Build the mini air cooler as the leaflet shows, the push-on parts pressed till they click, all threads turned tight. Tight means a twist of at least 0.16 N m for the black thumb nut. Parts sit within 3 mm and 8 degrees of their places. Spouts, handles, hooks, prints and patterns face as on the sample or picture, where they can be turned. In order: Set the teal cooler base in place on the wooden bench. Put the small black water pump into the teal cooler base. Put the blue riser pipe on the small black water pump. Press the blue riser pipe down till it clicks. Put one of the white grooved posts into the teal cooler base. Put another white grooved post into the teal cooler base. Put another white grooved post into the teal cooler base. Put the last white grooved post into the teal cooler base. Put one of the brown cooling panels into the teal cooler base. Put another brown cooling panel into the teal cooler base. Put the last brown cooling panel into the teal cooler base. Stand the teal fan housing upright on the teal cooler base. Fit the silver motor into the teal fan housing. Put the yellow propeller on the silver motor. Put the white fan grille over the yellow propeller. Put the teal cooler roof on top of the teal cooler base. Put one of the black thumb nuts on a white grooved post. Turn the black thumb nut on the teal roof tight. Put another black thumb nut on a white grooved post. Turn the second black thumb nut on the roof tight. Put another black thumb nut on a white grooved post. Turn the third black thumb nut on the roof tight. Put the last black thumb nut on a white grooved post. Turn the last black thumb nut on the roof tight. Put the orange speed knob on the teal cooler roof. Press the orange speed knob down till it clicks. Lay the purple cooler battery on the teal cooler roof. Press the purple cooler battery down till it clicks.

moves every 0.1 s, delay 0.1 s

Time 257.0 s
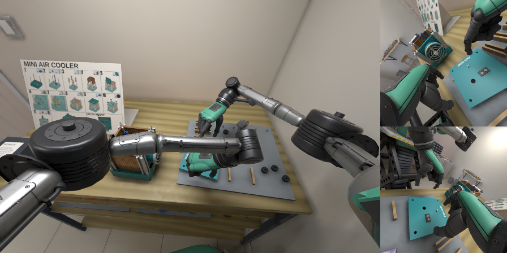C545 R522614350488594468423471443042t515508624i515586625m506544574r490540566l478540559e576562308 L513616315499600500594501466043t515493624i515414626m506457574r490460566l478461560e457554287 E486541

R498518502501496499500 L504518501501497500500e508516493
R500509500 L501509500
hold
R500500499500500500500 L500500500
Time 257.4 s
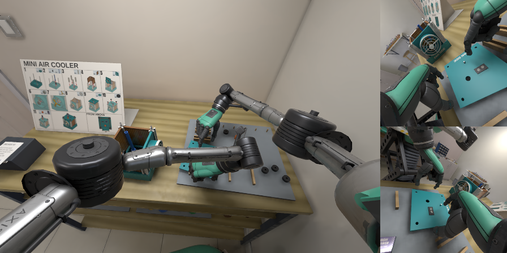C545 R522622351490594468427471438042t515508624i515586625m506544574r490540566l478540559e567563310 L515624316499600500596501471043t515493624i515414626m506457574r490460566l478461560e461561284 E486541

L500500500
hold
R500500500 L500501500
R500502500 L500502500
R500505500 L500505500e500508497
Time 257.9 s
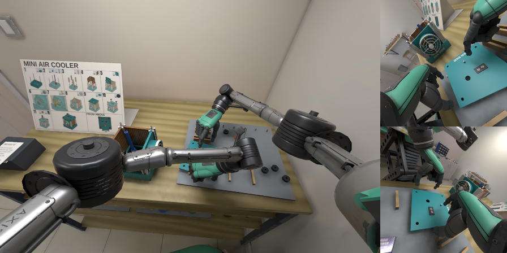C545 R522622351490594468427471438042t515508624i515586625m506544574r490540566l478540559e567563310 L515625316499600501596501471043t515493624i515414626m506457574r490460566l478461560e461561284 E486541

R500508500 L500507499e500511495
R500509500 L500510500e500511495
R499509500 L500510500500500499500e501509495
R499509499 L500509500e501509496
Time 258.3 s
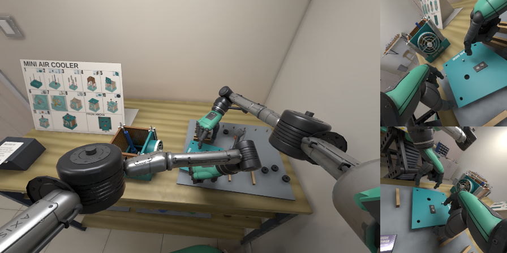C545 R522625351491594468427471438042t515508624i515586625m506544574r490540566l478540559e565564310 L515627316499600500596501471043t515493624i515414626m506457574r490460566l478461560e461564283 E486541

R500505499 L500505501e502508496
R499503497 L501503502e503506497
R499500496 L502501503
R499500495 L501500504
